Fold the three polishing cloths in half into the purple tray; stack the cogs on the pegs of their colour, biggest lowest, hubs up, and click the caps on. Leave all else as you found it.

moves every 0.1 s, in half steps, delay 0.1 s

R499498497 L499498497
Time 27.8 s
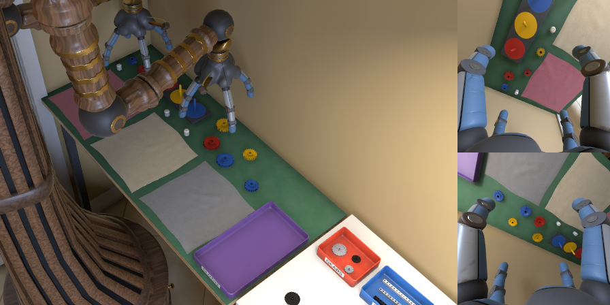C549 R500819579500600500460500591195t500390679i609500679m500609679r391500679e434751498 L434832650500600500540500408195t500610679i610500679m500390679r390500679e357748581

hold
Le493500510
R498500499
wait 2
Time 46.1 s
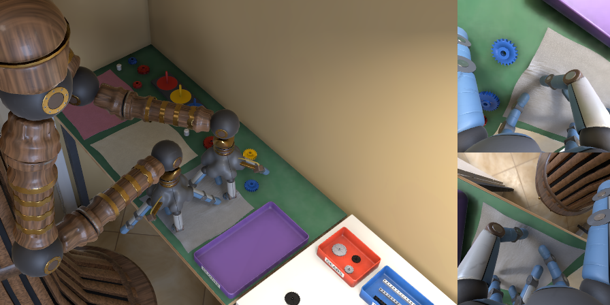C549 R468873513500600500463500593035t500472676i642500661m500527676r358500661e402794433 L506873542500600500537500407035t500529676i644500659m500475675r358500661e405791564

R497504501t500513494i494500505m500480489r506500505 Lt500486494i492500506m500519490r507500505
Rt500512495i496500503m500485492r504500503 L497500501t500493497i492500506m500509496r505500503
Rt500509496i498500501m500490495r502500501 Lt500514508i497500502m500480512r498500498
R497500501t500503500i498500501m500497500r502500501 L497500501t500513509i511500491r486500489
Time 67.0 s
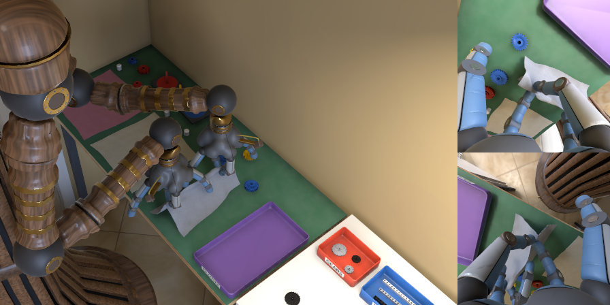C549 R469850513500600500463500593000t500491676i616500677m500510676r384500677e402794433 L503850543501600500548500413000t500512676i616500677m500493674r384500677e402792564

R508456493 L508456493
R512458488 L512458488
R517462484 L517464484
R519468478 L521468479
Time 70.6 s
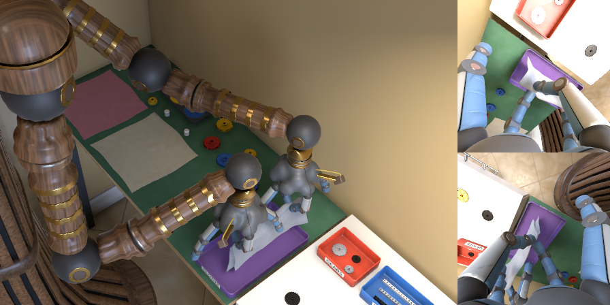C549 R515831465500600500463500593000t500491676i616500677m500510676r384500677e423795431 L551831496499600500548501413000t500512676i616500677m500493674r384500677e457754541

R498498499 L498498499
hold
hold
R497498501
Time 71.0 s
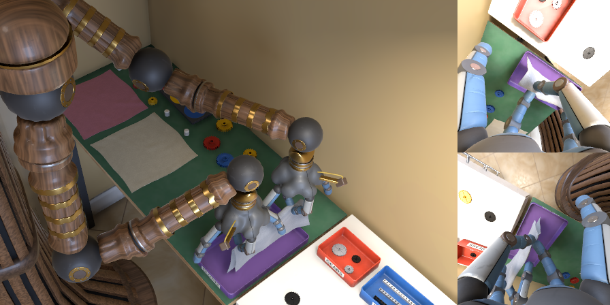C549 R516831464500600500462500593000t500491676i616500677m500510676r384500677e423795431 L552831494500600500548500412000t500512676i616500677m500493674r384500677e457753540

hold
hold
L496496503
R496498503
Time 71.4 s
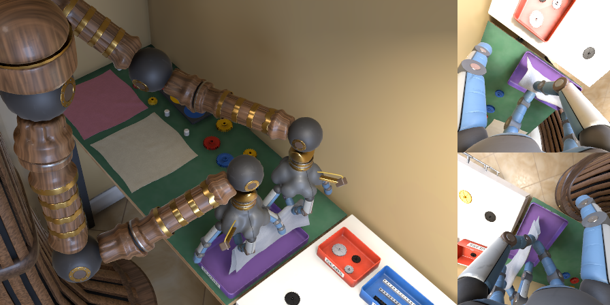C549 R516831464500600500463500593000t500491676i616500677m500510676r384500677e423795431 L552832494500600500548500412000t500512676i616500677m500493674r384500677e457753540

L496498503
hold
hold
hold
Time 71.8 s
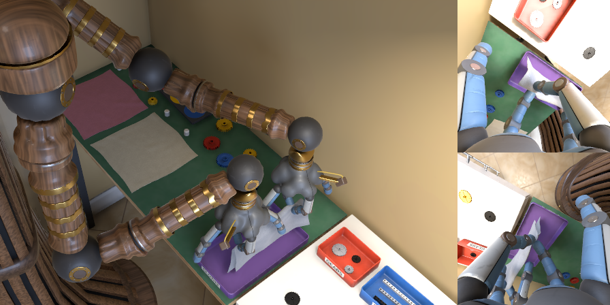C549 R516831465500600500463500593000t500491676i616500677m500510676r384500677e423795431 L552831495500600500548500412000t500512676i616500677m500493674r384500677e457753540

hold
hold
hold
hold
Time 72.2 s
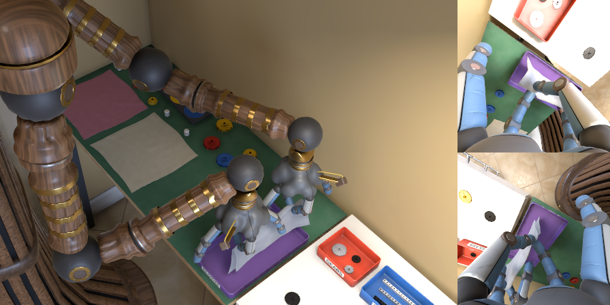C549 R516831465500600500463500593000t500491676i616500677m500510676r384500677e423795431 L552831495500600500548500412000t500512676i616500677m500493674r384500677e457753540

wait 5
R499502497 L498502499
R501506494 L500508496
R500510491 L503514490
R501512489 L503516488
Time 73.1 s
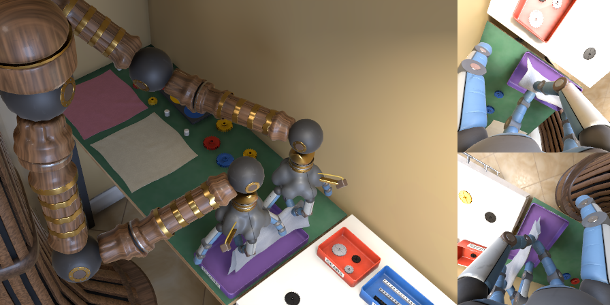C549 R517832464500600500463500593000t500491676i616500677m500510676r384500677e423795431 L552833494500600500548500413000t500512676i616500677m500493674r384500677e458752539

R503514488 L502518487
R504514487 L501518489
R502514487 L503516490
R502514487 L501518489
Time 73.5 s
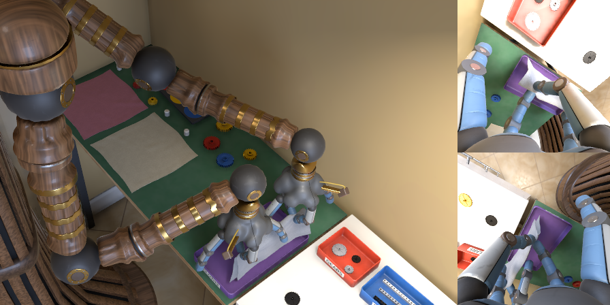C549 R518836461500600500462500593000t500491676i616500677m500510676r384500677e423795430 L554838491500600500548500412000t500512676i616500677m500493674r384500677e460747535

R501516489 L501516489
R499518493 L499518493498498499500
R497520496498500499500 L497518496497498496500
R497520501496500498500 L494520504495500496500
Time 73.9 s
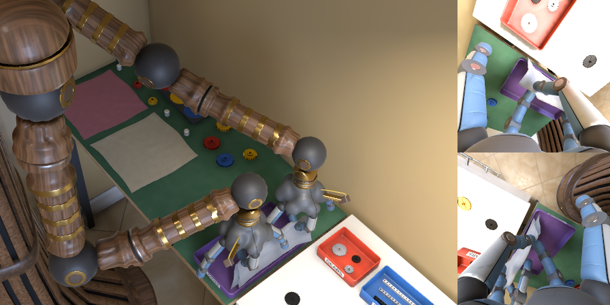C549 R519840459500600500463500593000t500491676i616500677m500510676r384500677e422794428 L555843489500600500549500413000t500512676i616500677m500493674r384500677e463740529

R493518505495500497500 L490520506
R491518509495500497500 L489518510495500497500
R489518510495500497500 L485516513493500497500
R484516515495500497500 L483514516494500495500
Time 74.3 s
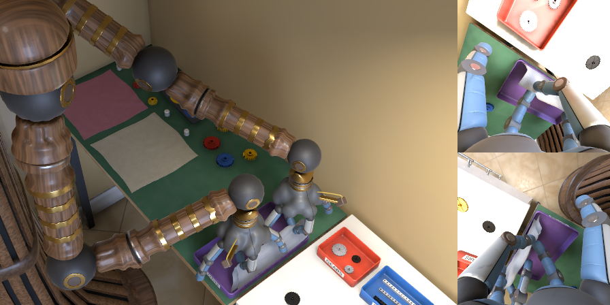C549 R518844459501600496463504593000t500491676i616500677m500510676r384500677e421794426 L554847489502600497549496413000t500512676i616500677m500493674r384500677e461744531

R483512516495500496500 L483512516495500496500
R483512516495500496500 L482512518495500497500
R485512517495500497500 L482510518495500497500e483530532
R485512517494500499500 L482510518495500497500
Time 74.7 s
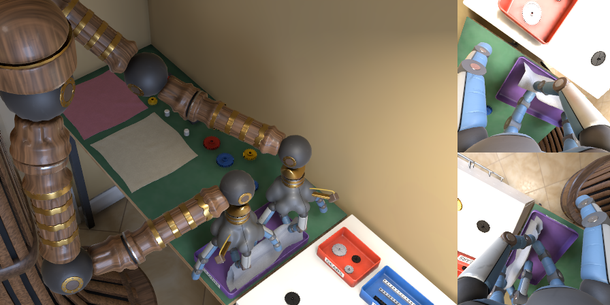C549 R515849463504600492463509592000t500491676i616500677m500510676r384500677e419793423 L551851493505600492549491413000t500512676i616500677m500493674r384500677e455756539

R485510517496500498500 L483510516495500497500
R486508515496500498500 L484508515495500497500
R489506510 L488504512
R492504507498500499500 L492504507498500499500
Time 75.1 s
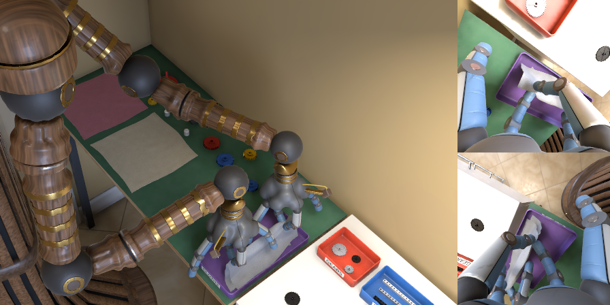C549 R512851466505599488463513592000t500491676i616500677m500510676r384500677e419793422 L548853496507599488549487414000t500512676i616500677m500493674r384500677e449763545

hold
L496500503
R497498501
hold
hold
